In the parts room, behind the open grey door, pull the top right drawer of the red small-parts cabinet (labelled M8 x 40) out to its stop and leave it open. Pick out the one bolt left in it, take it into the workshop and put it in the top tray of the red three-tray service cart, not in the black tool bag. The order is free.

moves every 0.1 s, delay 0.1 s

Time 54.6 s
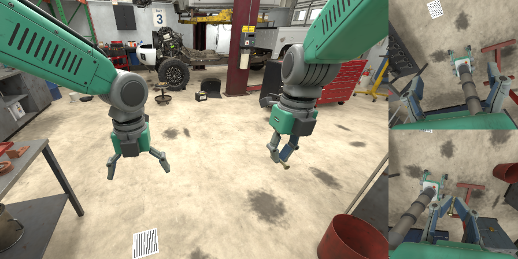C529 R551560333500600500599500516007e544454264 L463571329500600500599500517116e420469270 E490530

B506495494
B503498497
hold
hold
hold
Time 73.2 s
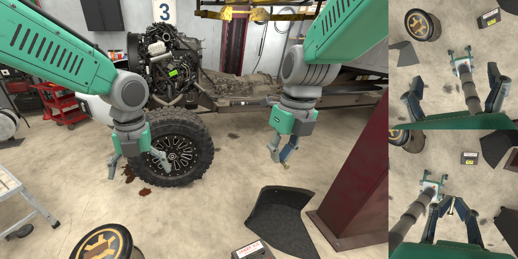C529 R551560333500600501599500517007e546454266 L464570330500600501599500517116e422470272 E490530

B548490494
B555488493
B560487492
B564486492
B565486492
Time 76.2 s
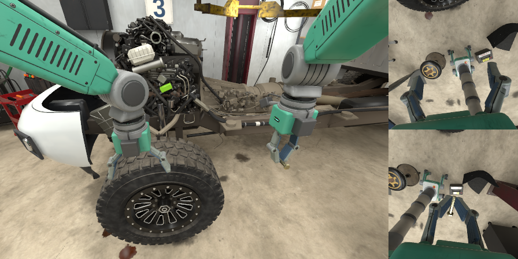C529 R551560333500600500599500517007e546454261 L464570330500600500599500517116e422470268 E490530

B573501510
B572501509
B571501509
B569500509
B567500509
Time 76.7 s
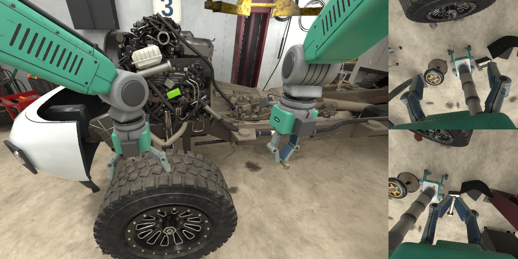C529 R551560333500600500599500517007e546454261 L464571329500600500599500517116e422470268 E490530

B563500508
B559501507
B554501507
B550501507
B545500506
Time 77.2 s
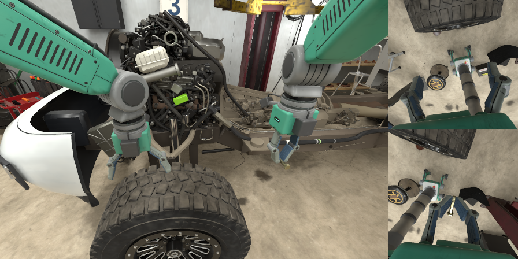C529 R551560333500600500599500517007e546454261 L464571329500600500599500517116e422469268 E490530

B539500505
B533500504
B526500503
B520500502
B513500502
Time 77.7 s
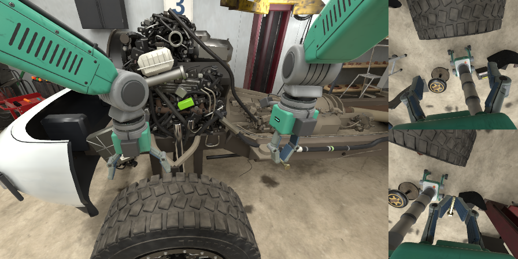C529 R551560333500600500599500517007e546454263 L464571329500600500599500517116e422469270 E490530

B506500501
hold
hold
B500500501
B500499505
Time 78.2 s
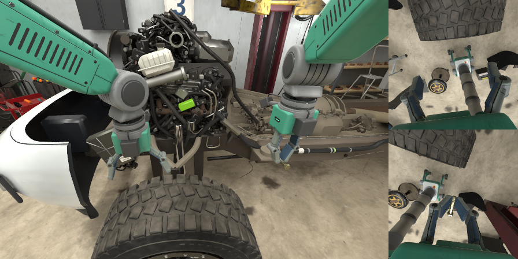C529 R551560333500600500599500517007e546454265 L464570329500600500599500517116e421470272 E490530

B501497512
B501495521
B502494529
B502492536
B503491543
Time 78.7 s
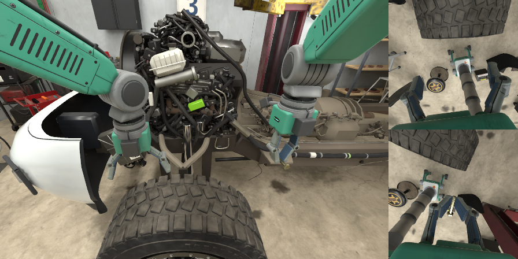C529 R551560333500600500599500517007e546454264 L464571329500600500599500517116e422470273 E490530

B503490550
B503488556
B503487562
B504486567
B505485572
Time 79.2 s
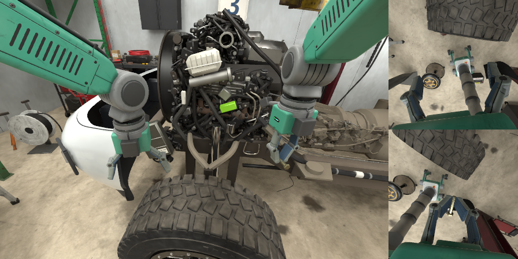C529 R551560333500600500599500517007e546454264 L464571329500600500599500517116e422470273 E490530

B505484576
B505484579
B505483581
B505483582
B505483583
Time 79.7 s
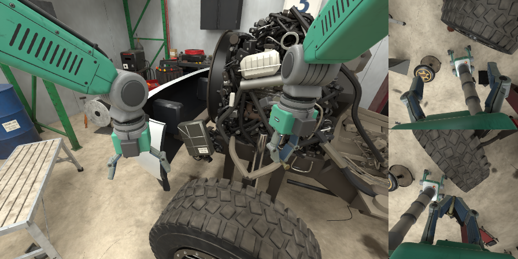C529 R551560333500600500599500517007e546454265 L464571329500600500599500517116e421470272 E490530

B506483583
B506482583
B505483582
B505484579
B505484576
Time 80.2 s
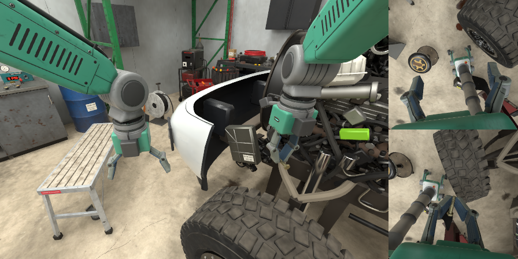C529 R551560333500600500599500517007e546454263 L464571329500600500599500517116e422470273 E490530

B504485572
B504486567
B504487563
B503488557
B503489551
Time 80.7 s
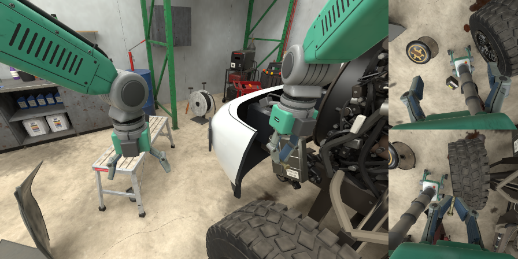C529 R551560333500600500599500517007e546454264 L464571329500600500599500517116e422470273 E490530

B503491544
B502492537
B501494529
B501495522
B501497514
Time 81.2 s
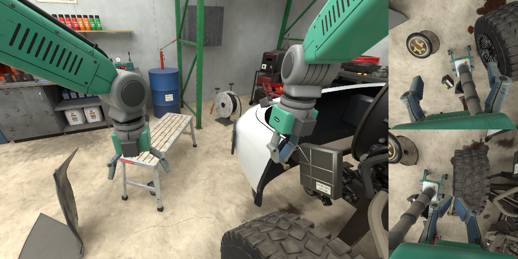C529 R551560333500600500599500517007e546454265 L464571329500600500599500517116e421470272 E490530

hold
B503500501
B508500500
B514500501
B520500502
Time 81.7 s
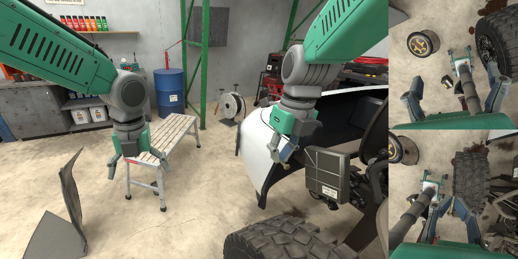C529 R551560333500600500599500517007e546454265 L464570330500600500599500517116e421470272 E490530

B527500502
B533499502
B539499503
B543499504
B548500504
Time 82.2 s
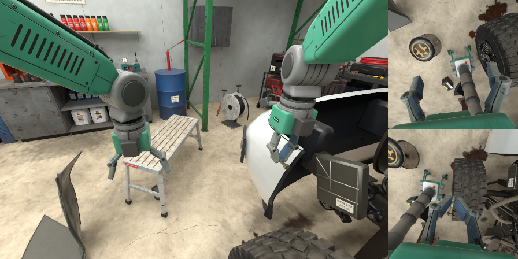C529 R551560333500600500599500517007e546454264 L464571330500600500599500517116e422470270 E490530

B553500504
B557500504
B561499505
B564499505
B568500505
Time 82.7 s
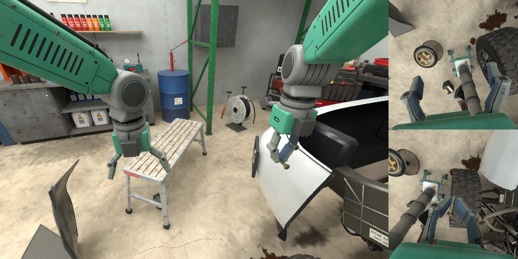C529 R551560333500600500599500517007e546454262 L464571330500600500599500517116e422470269 E490530

B570500506
B572499506
B572499506
B573500506
B574500506
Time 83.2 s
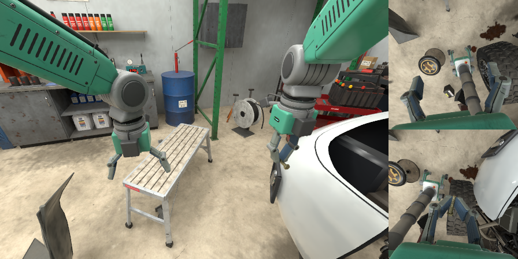C529 R551560333500600500599500517007e546454261 L464571329500600500599500517116e422470268 E490530

B573499506
B572499506
B571500506
B570500505
B567499505
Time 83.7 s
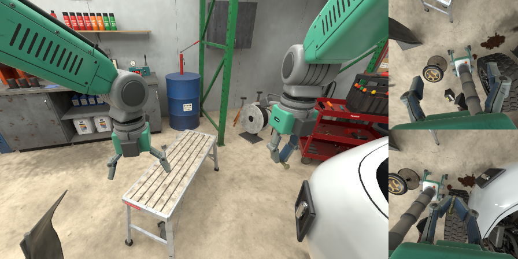C529 R551560333500600500599500517007e546454261 L464571329500600500599500517116e422470268 E490530

B564499505
B560500505
B557500505
B552499504
B548499504
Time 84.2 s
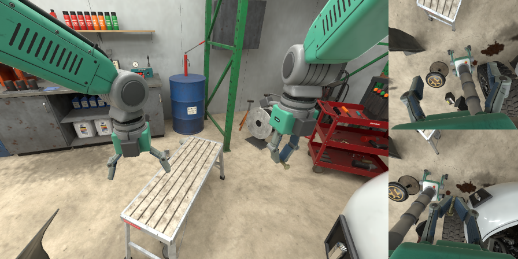C529 R551560333500600500599500517007e546454264 L464571329500600500599500517116e421470271 E490530

B543500504
B537500503
B532500502
B526500502
B520500502
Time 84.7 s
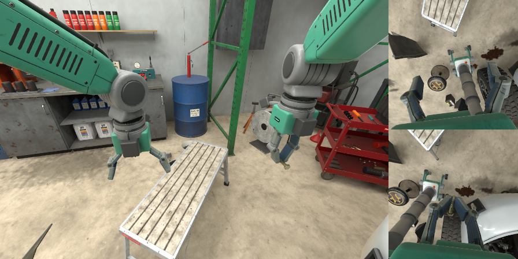C529 R551560333500600500599500517007e546454263 L464571329500600500599500517116e422469270 E490530

B514499501
B508500500
hold
hold
hold
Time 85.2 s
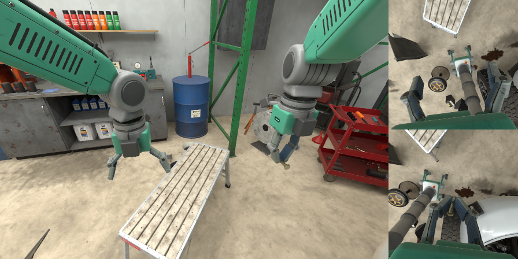C529 R551560333500600500599500517007e546454264 L464571329500600500599500517116e421469271 E490530

hold
hold
hold
B502498493
B506493479
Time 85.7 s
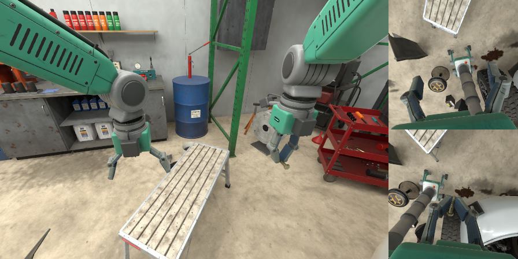C529 R551560333500600500599500517007e546454265 L464571329500600500599500517116e422470271 E490530

B510487464
B513482450
B516478440
B518475433
B518474430
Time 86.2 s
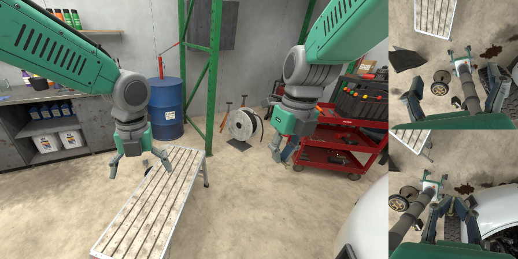C529 R553560333501600500599499517007e546454266 L465571330500600500599500516116e422470269 E490530

B518476431
B517478435
B514481443
B511486456
B507491470
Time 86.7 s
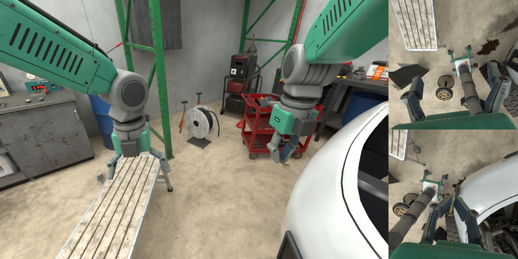C529 R551561333500600500599500517007e543454264 L463571329499600500599501517116e419469269 E490530

B504495485
B506499493
B516502489
B530504480
B543505471
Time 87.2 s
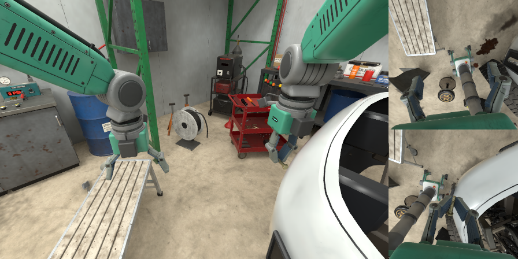C529 R550560333500600501599500517007e544454265 L463570330500600501599500517116e420470271 E490530

B552505464
B559505459
B561505457
B560506457
B556506460
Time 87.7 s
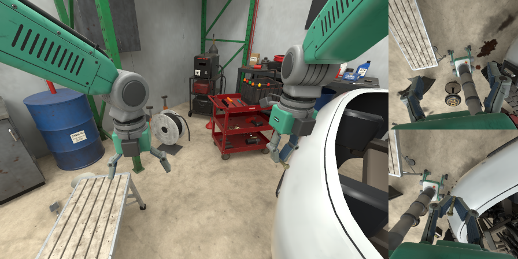C529 R551560333500600500599500517007e547454263 L464571330500600500599500516116e422470267 E490530

B549506465
B538504473
B525503482
B512501492
B504500498
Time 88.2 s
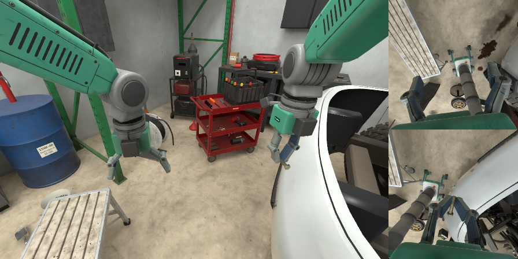C529 R551560332500600499599500516007e547454263 L464571329500600499599500517116e422469269 E490530

B503499500
B506499500
B511499500
B515499499
B519498499
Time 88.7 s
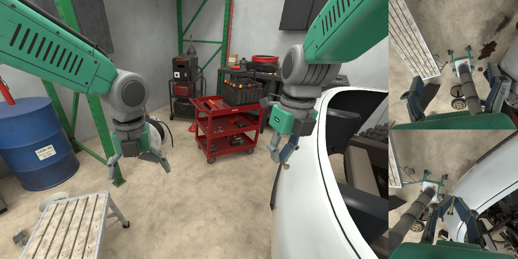C529 R551560333500600500599500517007e546454265 L464570330500600500599500517116e421470271 E490530

B523497499
B526496498
B529496498
B532496498
B536496498
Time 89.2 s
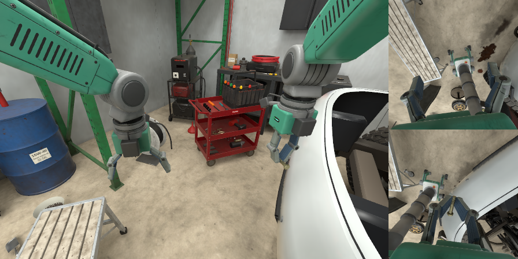C529 R551560333500600500599500517007e546454264 L464570330500600500599500517116e422470270 E490530

B539495498
B542495498
B544494498
B547494497
B550493497
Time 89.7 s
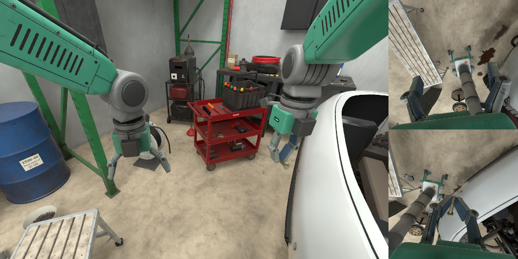C529 R551560333500600500599500517007e546454263 L464571330500600500599500517116e422470269 E490530

B553493497
B556493497
B558493497
B560492497
B562492497
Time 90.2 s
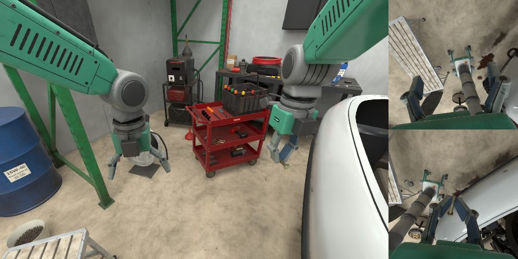C529 R551560333500600500599500517007e546454262 L464571330500600500599500517116e422470269 E490530

B565491496
B567491496
B568491496
B569491496
B571491496
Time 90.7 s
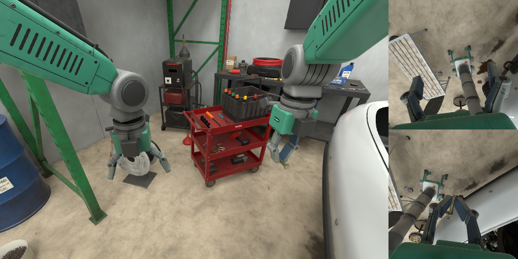C529 R551560333500600500599500517007e546454261 L464571329500600500599500517116e422470268 E490530

B572491496
B573490496
B574490496
B575490496
B576490496
